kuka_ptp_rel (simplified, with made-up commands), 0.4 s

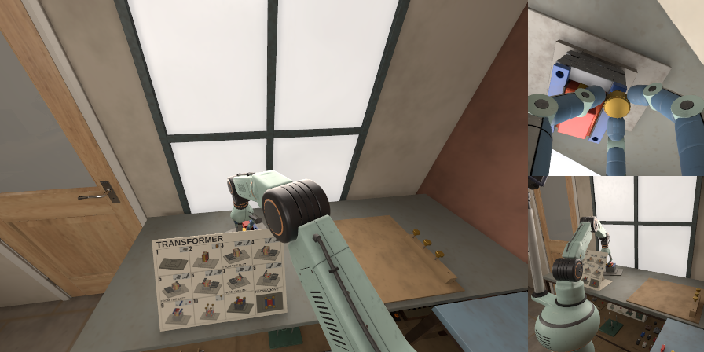R joints -20 50 66 -2 60 -84, 602 219 108, 1 0 -100, -26 97 -1, 26, tips 0 -20 146, 18 11 146, -19 11 146. Torso joints 321. Base. Camera 57 198 734, 84 -11 -53, -13 -99 0

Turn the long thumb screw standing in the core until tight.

PTP_REL {A1 -0.01, A2 -0.30, A3 -1.59, A4 0.30, A5 2.50, A6 -8.01}
GRIP(23.2)
SET_thumb({thumb_x 0.0, thumb_y 2.2, thumb_z -0.5})
SET_index({index_x -3.9, index_y -2.6, index_z -1.5})
SET_middle({middle_x 3.8, middle_y -1.9, middle_z -1.4})
